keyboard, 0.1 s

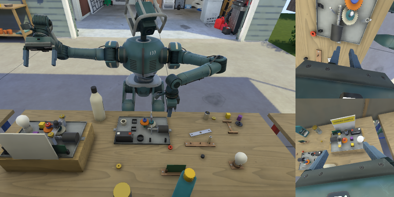R -489 335 683, 7 69 -72, -100 0 -9, 110. L 133 622 674, 0 100 0, 0 0 100, 28. Base. Camera 743, 1 61 79, 100 -2 0

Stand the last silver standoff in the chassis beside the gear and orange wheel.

L> d19 s10
